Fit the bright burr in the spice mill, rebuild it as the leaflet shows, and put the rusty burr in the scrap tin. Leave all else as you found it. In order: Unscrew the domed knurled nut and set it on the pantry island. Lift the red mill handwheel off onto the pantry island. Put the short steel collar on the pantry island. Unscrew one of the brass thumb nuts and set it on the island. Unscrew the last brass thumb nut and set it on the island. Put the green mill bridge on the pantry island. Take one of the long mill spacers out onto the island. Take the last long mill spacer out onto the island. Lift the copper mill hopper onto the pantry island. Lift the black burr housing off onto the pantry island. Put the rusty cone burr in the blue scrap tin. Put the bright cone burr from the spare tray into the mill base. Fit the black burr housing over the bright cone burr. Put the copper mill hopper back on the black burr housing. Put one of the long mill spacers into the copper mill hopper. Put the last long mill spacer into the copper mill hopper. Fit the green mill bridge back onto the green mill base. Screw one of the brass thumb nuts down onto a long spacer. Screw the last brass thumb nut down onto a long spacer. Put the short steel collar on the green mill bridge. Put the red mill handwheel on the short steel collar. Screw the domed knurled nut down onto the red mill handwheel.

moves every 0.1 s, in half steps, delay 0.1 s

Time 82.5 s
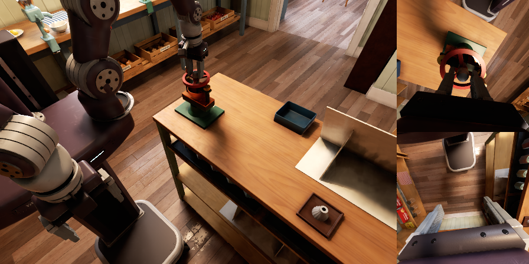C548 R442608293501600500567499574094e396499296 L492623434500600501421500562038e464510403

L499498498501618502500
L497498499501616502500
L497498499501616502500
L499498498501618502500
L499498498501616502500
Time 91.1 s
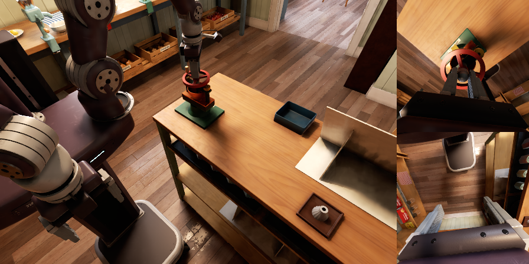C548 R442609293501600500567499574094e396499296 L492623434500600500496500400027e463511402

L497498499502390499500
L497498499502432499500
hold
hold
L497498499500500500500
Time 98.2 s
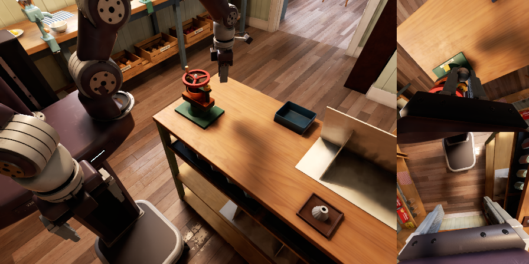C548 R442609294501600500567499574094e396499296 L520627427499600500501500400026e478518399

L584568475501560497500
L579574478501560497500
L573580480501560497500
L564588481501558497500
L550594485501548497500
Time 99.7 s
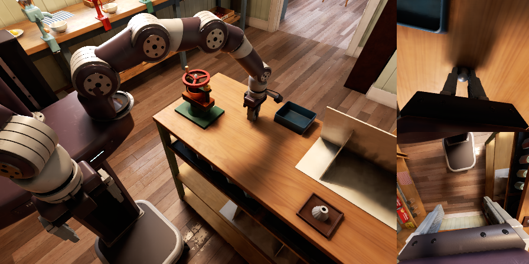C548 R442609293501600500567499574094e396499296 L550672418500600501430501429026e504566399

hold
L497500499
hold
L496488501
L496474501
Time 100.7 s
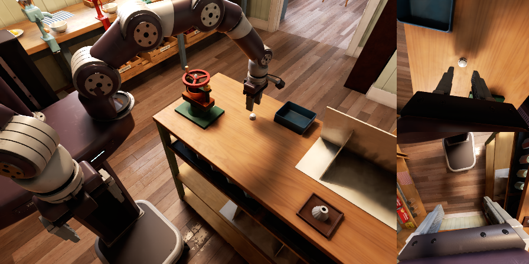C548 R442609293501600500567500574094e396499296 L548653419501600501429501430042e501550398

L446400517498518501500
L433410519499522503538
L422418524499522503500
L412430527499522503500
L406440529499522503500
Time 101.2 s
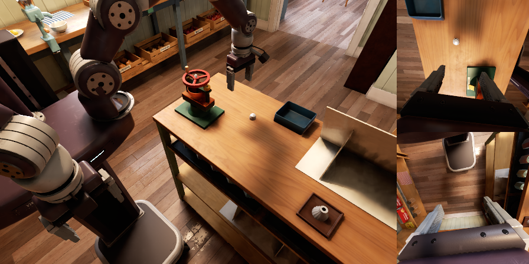C548 R442609293501600500567500574094e396499296 L531628424502600500417501444080e487526399

L400450531499522503500
L397458530499522503500
L399472529501522504500
L404486529501522504500
L426502523501520502500
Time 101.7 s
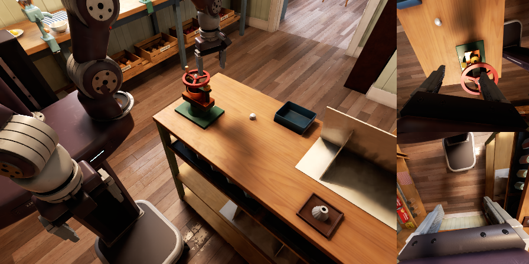C548 R442608293501600500567499574094e396499296 L505618433501600500407501463080e469512399

L457516512501516502500
L481518503499510503500
L493510500
hold
hold
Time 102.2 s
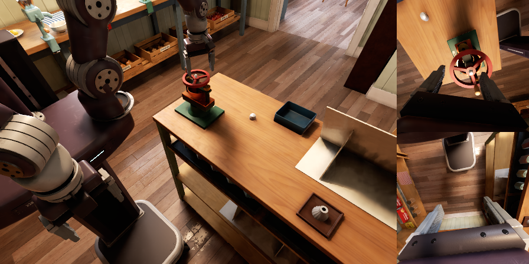C548 R442608294501600500567499574094e396499296 L497621435500600500404500472080e464512402

hold
hold
hold
L499496498
hold
hold
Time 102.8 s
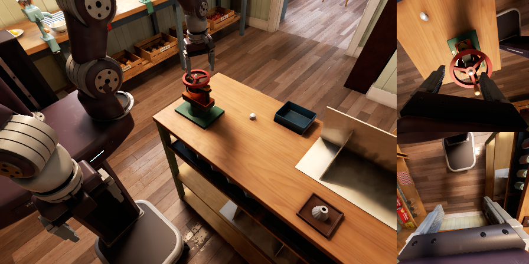C548 R442608294501600500567499574094e396499296 L497621435500600500404500472080e464511402

hold
L498514497
Re500502500 L498530497e517512518
L499530498
L500522500
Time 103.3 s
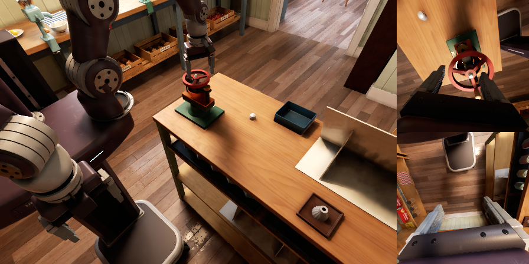C548 R442609293501600500567499574094e396500296 L497625435500600500404500472080e466513403

L499512498
L498504497
hold
hold
L497498499500500500460
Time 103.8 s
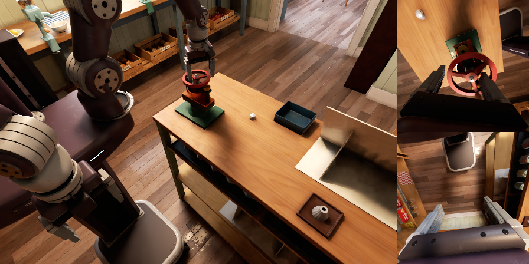C548 R442608293501600500567499574094e396500296 L497627435500600500404500472080e468514405

L497498499500500500460
L499498498500500500460
L499498498500500500490
L499498498500500500490
L499498498500500500490
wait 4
L499482498
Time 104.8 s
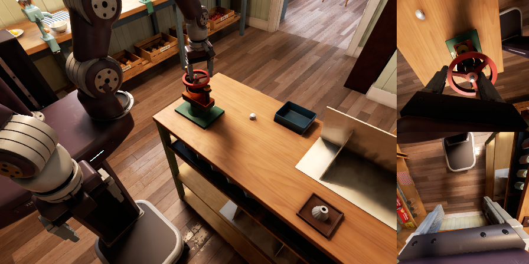C548 R442608293501600500567499574094e396500296 L497627435500600500404500472068e468514405

L499464498
L499442496
L502430492
L514448474500504500500
L529476454500512500500
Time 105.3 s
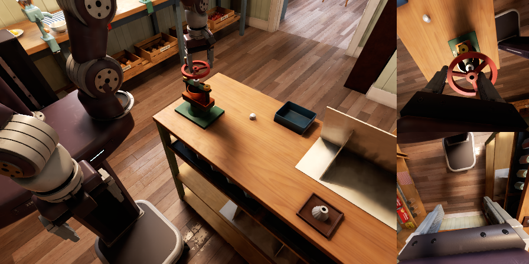C548 R442608293501600500567499574094e396500296 L498615434500600500404500472068e463509400

L546506435500520500500
L556526422500524500500
L558538418500526500500
L555542420498528501500
L554546418497528499500
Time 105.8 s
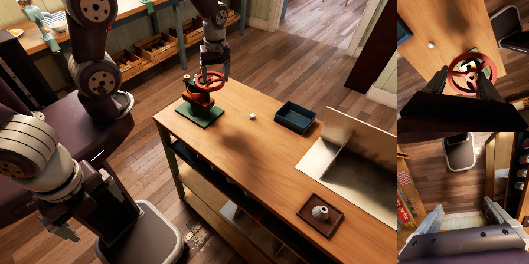C548 R442609293501600500567499574094e396500296 L511621415499600501400500493068e471510392

L554548418499526498500
L555548420499526498500
L553548421499528498500
L553548421499528498500
L553550421499528498500
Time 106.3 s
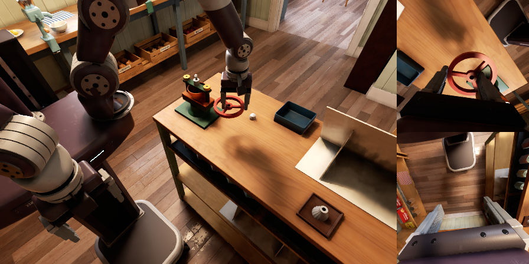C548 R442609293501600500567499574094e396500296 L527635394500600501402499519068e486520384

L553550421499528498500
L553548421499526498500
L553550421499526498500
L552552424499528498500
L551554425499528498500
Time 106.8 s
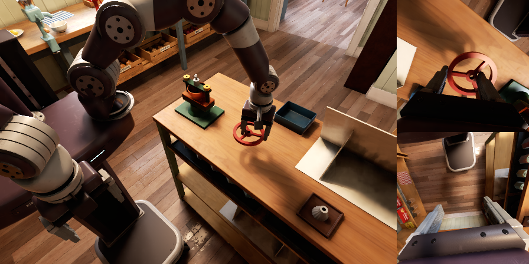C548 R442609293501600500567499574094e396500296 L542650372499600500410499543068e500535372

L549554426499526498500
L547554430499522498500
L541554439501516497500
L526548461501508497500
L512540482
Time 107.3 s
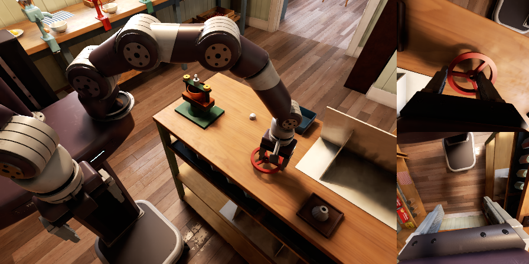C548 R442609293501600500567499574094e396499296 L555666354499600501420499560068e508555360

L501528494
L497516499
L498506501
hold
hold
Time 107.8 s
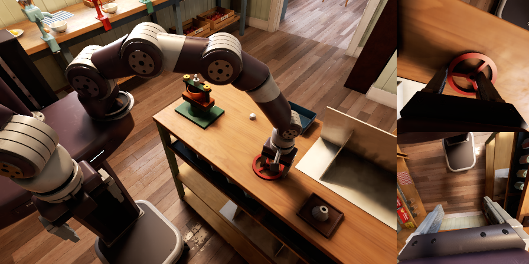C548 R442609293501600500567499574094e396499296 L556672353500600500420500560068e510563359

hold
L497500499500500500514
L497498499500500500512
hold
hold
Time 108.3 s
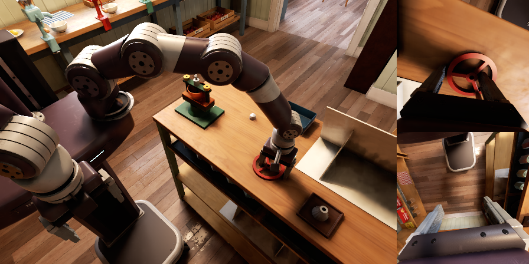C548 R442609293501600500567499574094e396500296 L556672353500600500420500560080e510563359

L496490501
L496474501
L489450509500504500500
L476428526500508500500
L464418543500514500500
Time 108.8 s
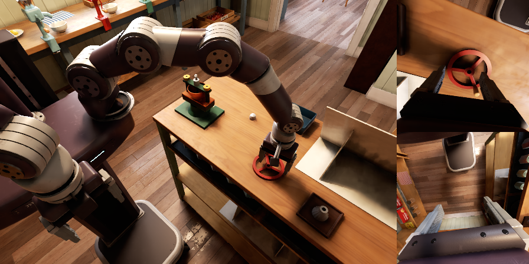C548 R442609293501600500567499574094e396500296 L555665354500600500422500562080e509558359

L453420556501520502500
L445428566501524502460
L441436571501526502460
L440442572501526502473
L438444576502524503500
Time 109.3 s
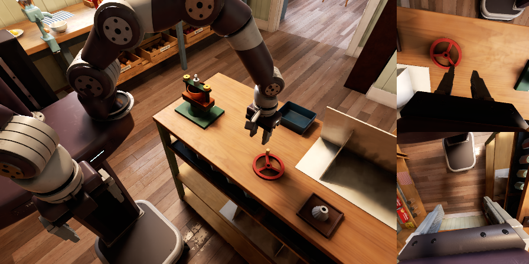C548 R442609293501600500567499574094e396500296 L542645371501600500436501577040e500535369

L436448577502524503500
L436450577501526502500
L434452578501526502500
L433454579502526503500
L434456581502524503500
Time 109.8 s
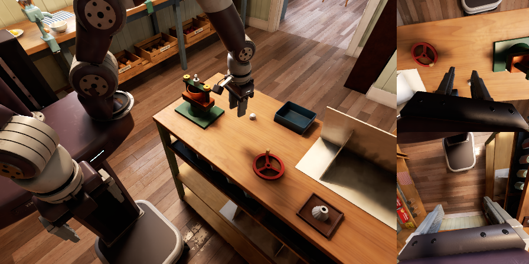C548 R442609293501600500567499574094e396500296 L525632392501600500456501590038e486519381

L434458581501524502500
L434458581501526502500
L434460581502526503500
L432464582502526503500
L430468583502524503500
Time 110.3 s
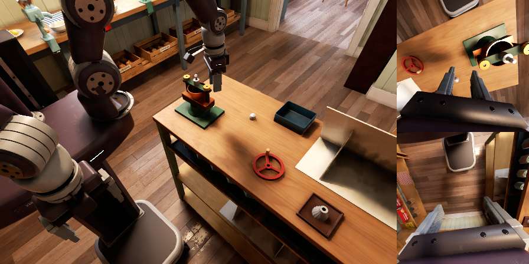C548 R442609293501600500567499574094e396500296 L508621414501600500479501598038e471510390

L434476581502524503500
L439490575501526502500
L451504557501522502500
L472516533503518501500
L487518513503512501500
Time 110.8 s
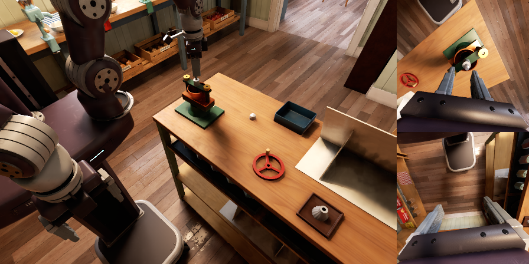C548 R442608294501600500567499574094e396500296 L493619432501600499501501600038e461508399

L495508503
L497500499
hold
hold
L497514499
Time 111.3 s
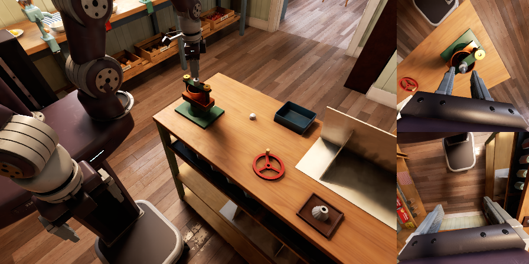C548 R442609293501600500567499574094e396500296 L492621433500600500505500600038e462509401

L498532501501500502500
L500544500
L499548498
L499536498
L499522498
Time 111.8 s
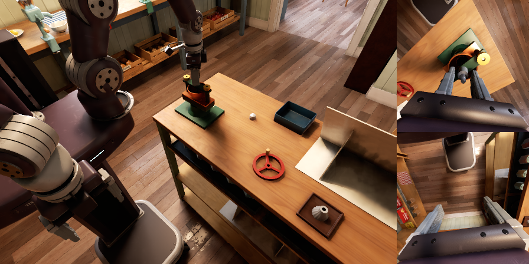C548 R442608294501600500567499574094e396500296 L492631434499600500505500600038e466515405

L499510498
hold
hold
L497498499500500500462
hold
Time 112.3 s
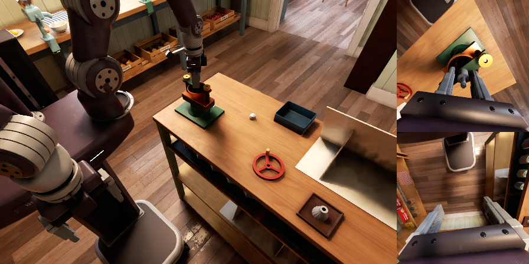C548 R442608293501600500567499574094e396500296 L492633434500600501505499600035e467517406

hold
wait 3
L499482498
L499462498
L498438497
L499420496
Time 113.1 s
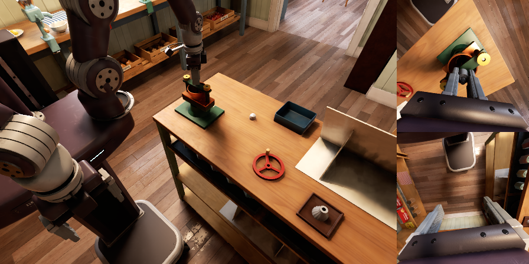C548 R442608294501600500567499574094e396500296 L492630434500600501505499600023e465514404

L506430494
L515456490498502501500
L538490477498514501500
L559518463500528500500
L572540456499546498500
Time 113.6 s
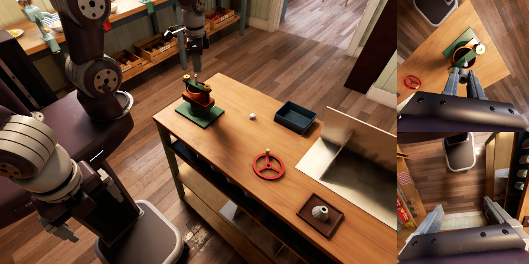C548 R442608293501600500567499574094e396500296 L496616431499600500510500600023e463508398

L574554453499560498500
L574562453501566497500
L573564454501566497500
L571566455499566498500
L571568455499566498500
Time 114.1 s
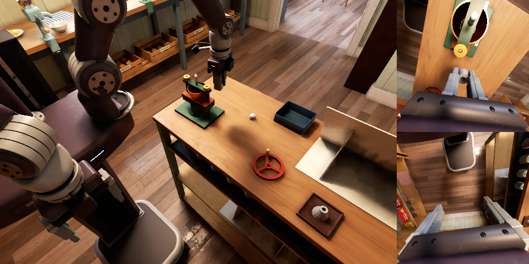C548 R442609293501600500567499574094e396500296 L516631419499600501559500581023e480519397

L571570455501566497500
L569570456501566497500
L568570457499566498500
L566572458499564498500
L561574462499552496500
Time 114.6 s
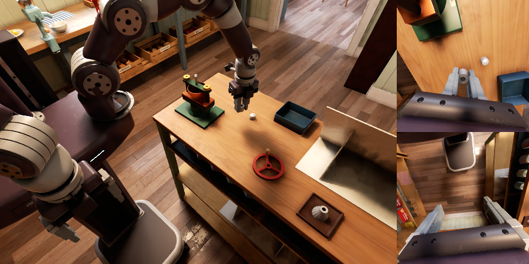C548 R442609293501600500567499574094e396500296 L536651407498600500595502530023e497538393

L553574467499538496500
L534564479501520497500
L515550490
L502536496
L499520498
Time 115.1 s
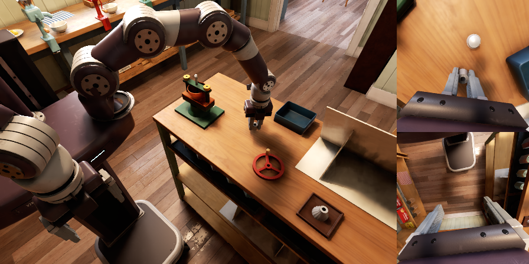C548 R442609293501600500567499574094e396500296 L548669400499600500600501501023e506558389

L497508499
hold
hold
L497502499500502500515
hold
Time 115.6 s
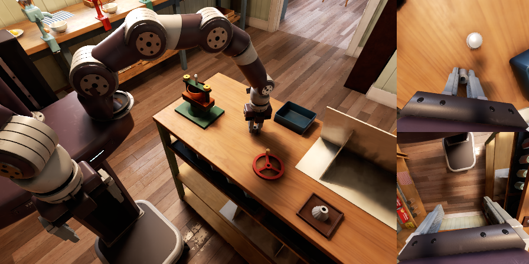C548 R442609293501600500567499574094e396500296 L548672400500600500600500501023e506560389

L498498501500500500500
hold
L497492499
L497480499
L496462501
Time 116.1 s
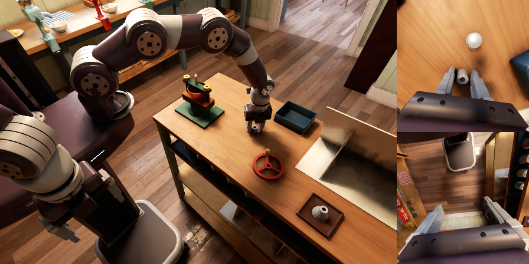C548 R442609293501600500567499574094e396500296 L548672400500600500600500500038e506560389

L486434507500502500500
L474410515500504500500
L456404525500506500500
L441408535498508501503
L432416543499510503500
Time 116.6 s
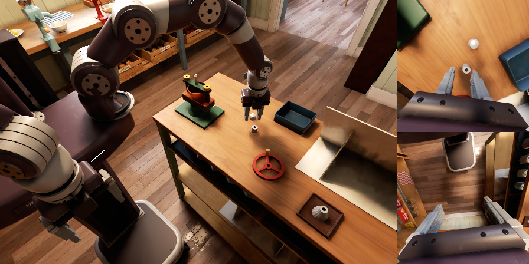C548 R442609293501600500567500574094e396500296 L543654403501600501600499498038e500542390

L427424546499510503500
L423428547499510503500
L420430549501510502500
L418434550501510502500
L416438551499510503500
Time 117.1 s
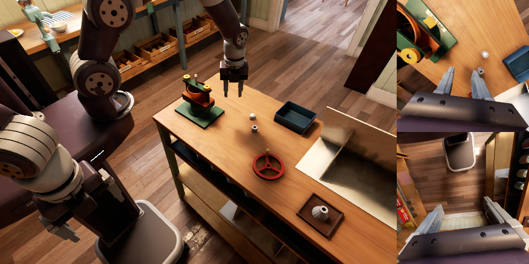C548 R442609293501600500567500574094e396500296 L524633416501600500599499488041e484522395

L418440553499510503500
L416444554502508503500
L411450555502508503500
L410458556499510503500
L413476556499510503500
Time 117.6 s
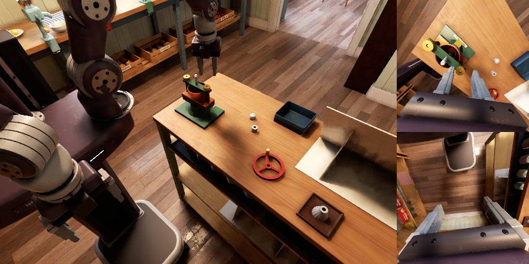C548 R442609293501600500567499574094e396500296 L502618430501600501598499479041e465510398

L418500553501510502500
L434532542501510502500
L454554528501510502500
L474556515501508502500
L489544505501504502500
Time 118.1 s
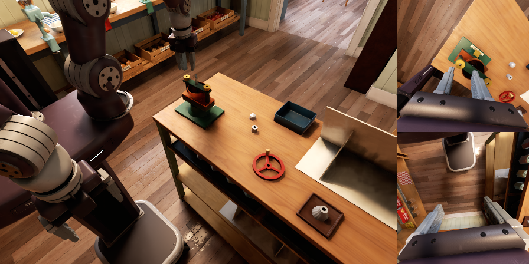C548 R442608294501600500567499574094e396500296 L483621442501600500595499470041e457511406

L496522498501502502500
L498504497
hold
hold
L501510502
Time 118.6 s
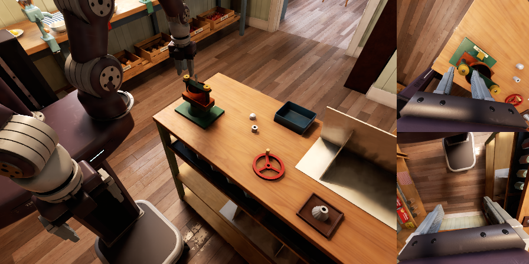C548 R442608293501600500567499574094e396500296 L481627443500600500595500468041e459514409

L503522501
L502522499
L499516498
L497508499
L499502498
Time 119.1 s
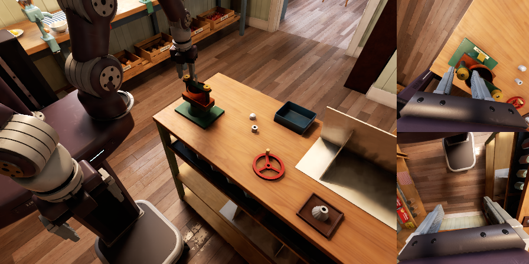C548 R442608294501600500567499574094e396500296 L482632444500600500595500468041e460517411

hold
L499498498
L499498498502500499460
hold
hold
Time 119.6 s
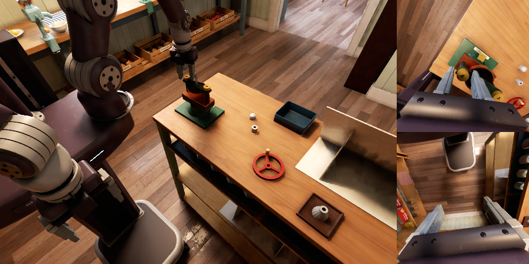C548 R442608294501600500567499574094e396500296 L482633444500600500595500468039e461517411

hold
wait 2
L499498498500452500500
Re500502500 L499498498499402498500e504496507
L499498498499386498500
L499498498499384498500
